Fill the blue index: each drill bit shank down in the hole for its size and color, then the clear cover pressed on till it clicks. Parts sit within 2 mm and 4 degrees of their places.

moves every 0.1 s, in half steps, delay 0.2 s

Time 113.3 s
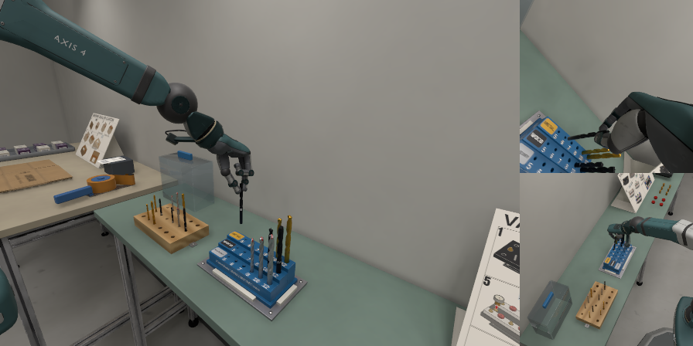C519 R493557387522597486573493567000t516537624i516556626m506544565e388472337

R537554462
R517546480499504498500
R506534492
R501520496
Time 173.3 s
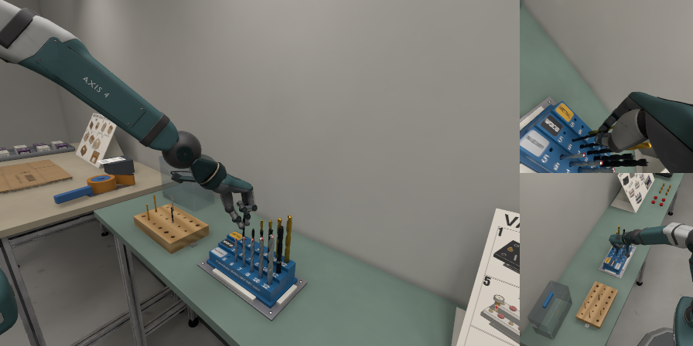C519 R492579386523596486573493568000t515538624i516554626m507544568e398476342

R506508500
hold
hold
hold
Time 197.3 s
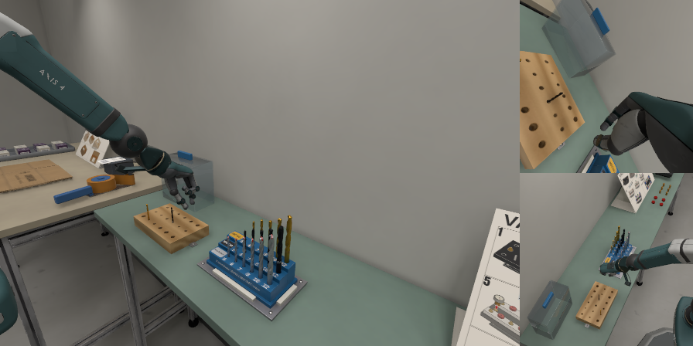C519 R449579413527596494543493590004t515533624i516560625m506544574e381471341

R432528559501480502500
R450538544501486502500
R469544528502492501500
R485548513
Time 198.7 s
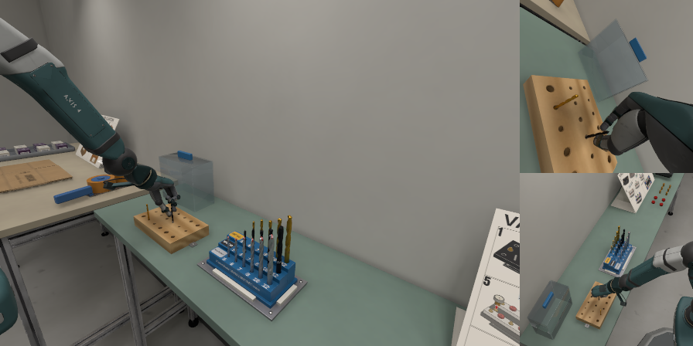C519 R432594428527596500527493596004t515533624i516560625m506544574e385475354

Rt500505500i501495500
Rt500505500
Rt500502499i500498499
Rt501505498i501495498m500500498
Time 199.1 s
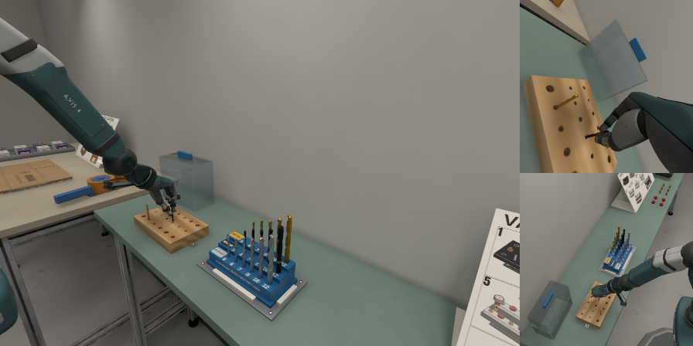C519 R432594428527596500527493596000t515538625i516556626m506544574e385475354

Rm500500497
Rt501507498i501494498m500500497
Rm500500497
R500498500m500500497
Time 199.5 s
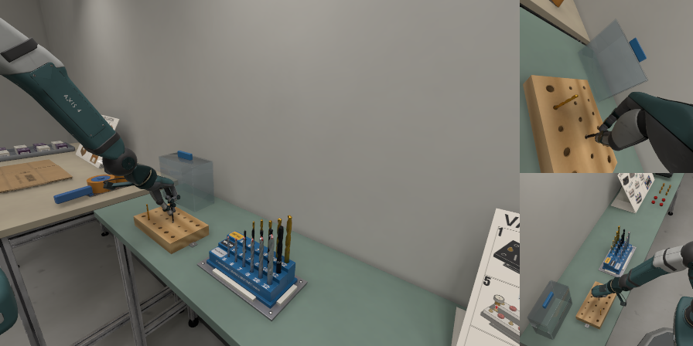C519 R432594428527596500527493596000t515539624i517555625m506544572e385475354

R500496500t500505499m500500497
R500488500t500504499i500495499
R500482500
R500470500
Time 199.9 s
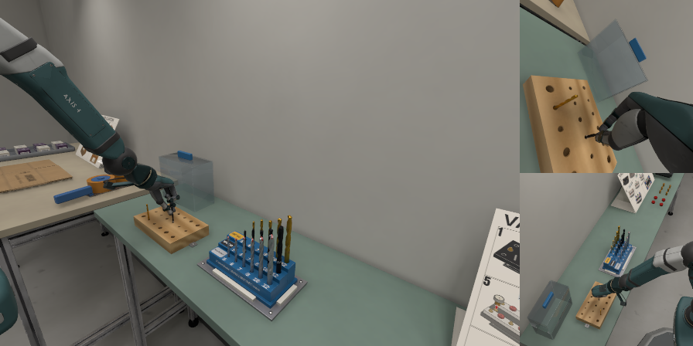C519 R432593428527596500527493596000t515539625i516555625m506544568e384474353

R500456500
R507446494500502500500
R519444486500504500500
R542450473498512501500
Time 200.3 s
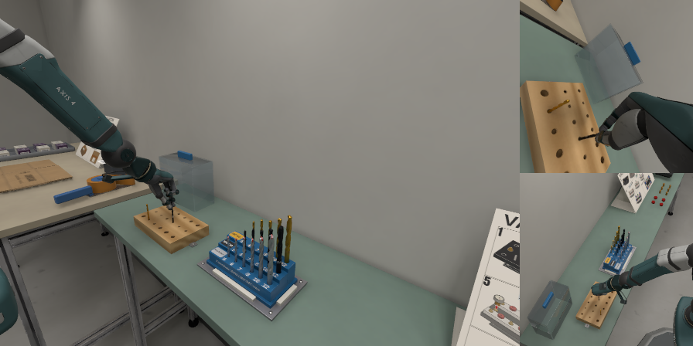C519 R432587428527596500527493596000t515539625i516555626m506544568e382473349

R568460455498520501500
R589470441500524500500
R597476434499526498500
R601482431499528498500
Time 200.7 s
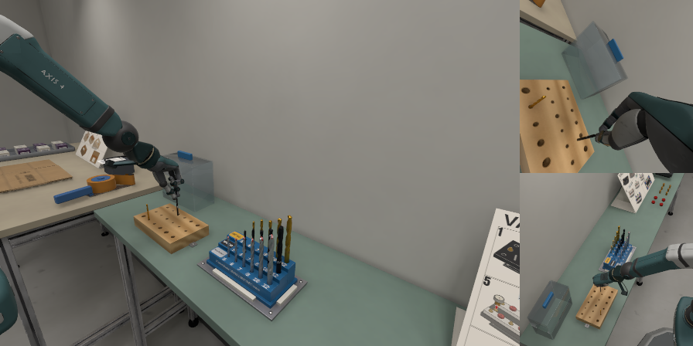C519 R442576421526596497536493593000t515539625i516555626m506544568e379471341

R601488431500528500500
R602490429500526500500t501506498i501495498
R604494428498526499500i501494498
R602498429499524498500m500500499
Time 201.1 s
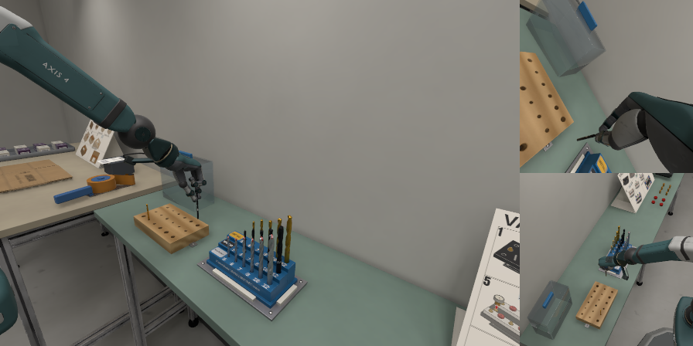C519 R460573410525596493552493585000t515539625i516555626m506544568e382471340

R595504433499522498500
R581514443499518498500
R560526455499514498500
R537532470
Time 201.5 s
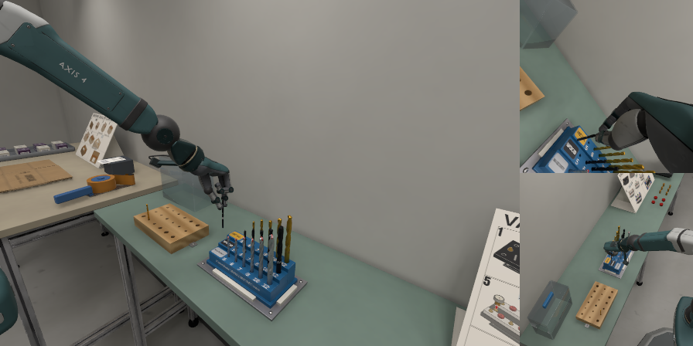C519 R479572397524596488565493575000t515539625i516555626m506544567e389473341

R516528485
R505518494t501505499i501496499
R501508498500500500500
Rm500500501
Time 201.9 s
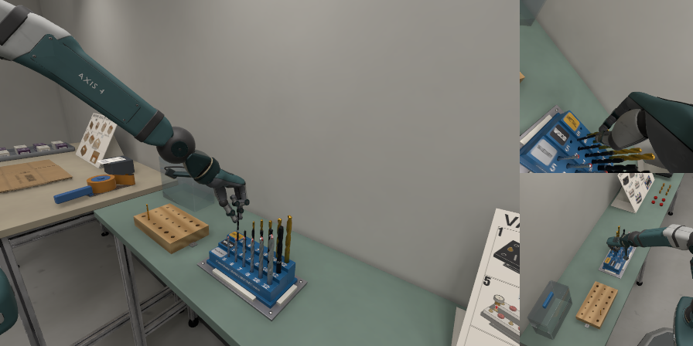C519 R488578391523596487570493571000t515539625i516555626m506544567e396475342

hold
hold
R494506500
R490512501
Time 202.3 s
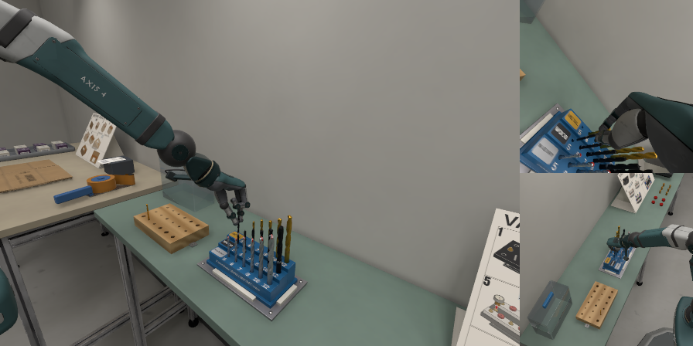C519 R488579390523596486570493571000t515540625i517555626m506544568e396475342

R496514501
R504514501
R506512500
R506510500
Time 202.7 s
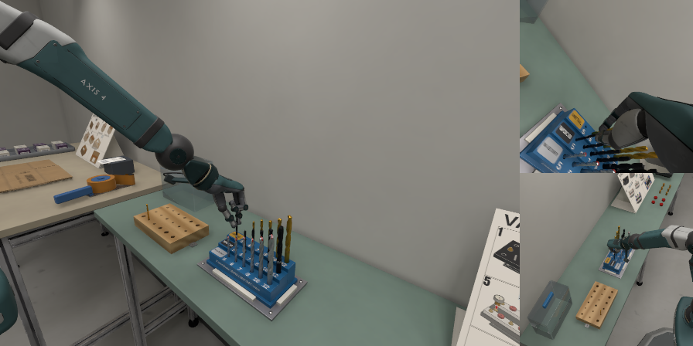C519 R487581391523596487570493571000t515540625i517555626m506544568e397475343

hold
hold
hold
R500508500
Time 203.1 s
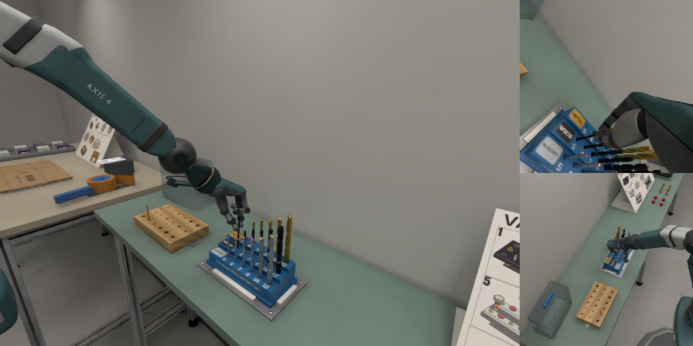C519 R488583391523596486570493571000t515540625i517555626m506544568e399476343

R499516498
R499522498
R499522498
R499520498
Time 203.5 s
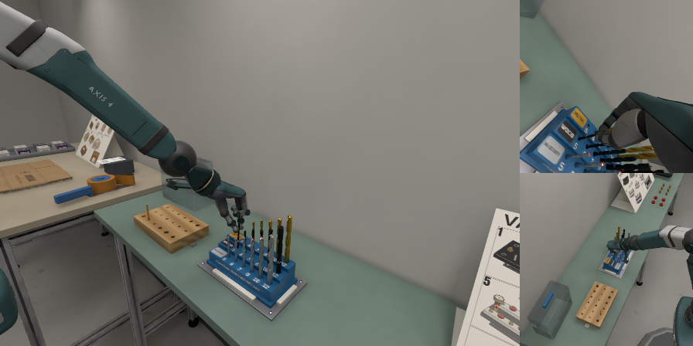C519 R488585390523596486570493571000t515540625i517555626m506544568e400477344

R500516500
R500510500
hold
hold
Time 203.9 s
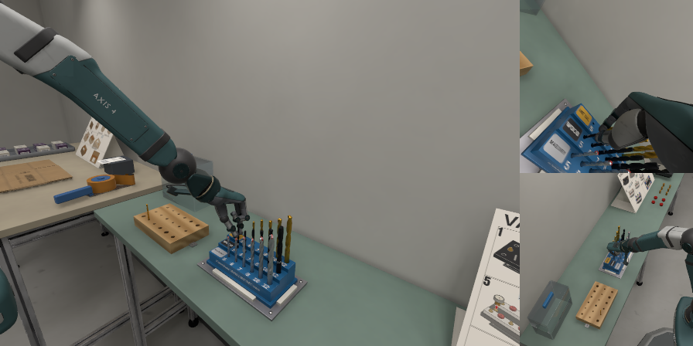C519 R488588390523596486570493571000t515540625i517555626m506544568e402478345

Rt501503499i500497499
Rt500501500i500499500
Rt500499500i500501500
Rt500497500i500503500
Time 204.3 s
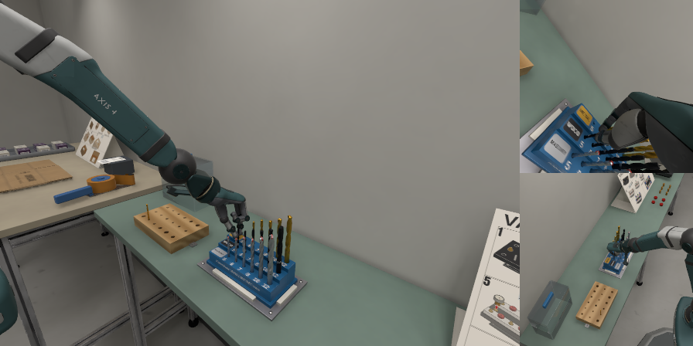C519 R488588390524596486570493571000t515539625i516555626m506544568e402478345

R502502499t500495500i500505500
Rt500494499i499507499m500500502
R500500500t500496499i499503499m500499503
Ri499501500m500500505
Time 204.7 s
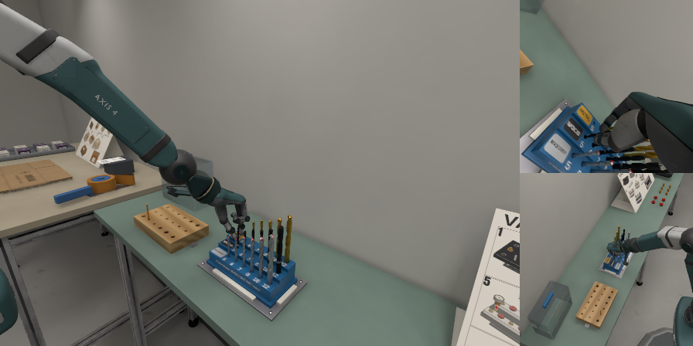C519 R488589390523596486570493571001t515535625i517558626m506544568e402478345

R500498500m500499503
R500486500t500501500m500500502
R500472500m500500502
R496456501
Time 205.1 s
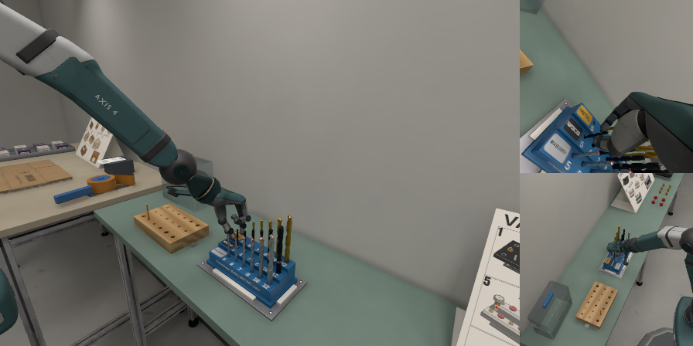C519 R488589390523596486570493571004t515533624i516561626m506543573e402478345

R489448505500498500500
R464454519500492500500
R435466536500486500500
R414480548500482500500
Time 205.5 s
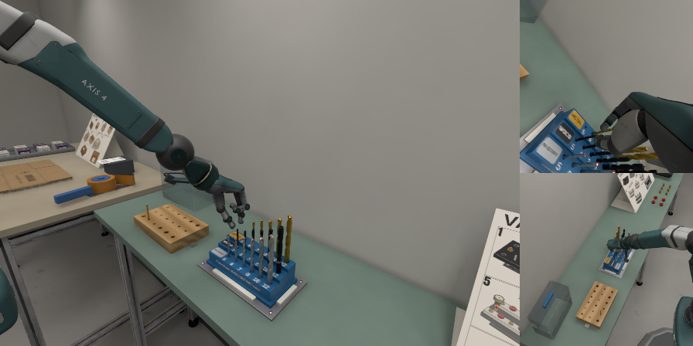C519 R487579391524596487569493572003t515534624i516561626m506543574e397475343

R403492553501478502500
R398500557501476502500
R395504560501476502500
R393506560501474502500
